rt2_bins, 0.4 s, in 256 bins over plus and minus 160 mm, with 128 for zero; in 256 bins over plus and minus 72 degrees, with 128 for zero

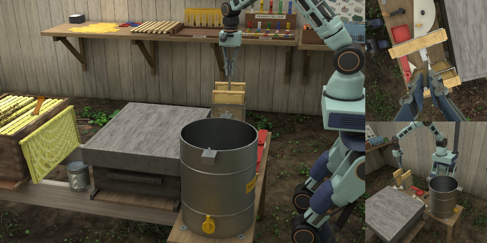R 507 -249 438, 0 1 -100, 100 1 0, 11. Base. Camera 232 1605 1000, 24 -88 -40, -97 -25 -2

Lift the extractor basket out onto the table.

0 129 104 66 128 128 118 255 128 128 128
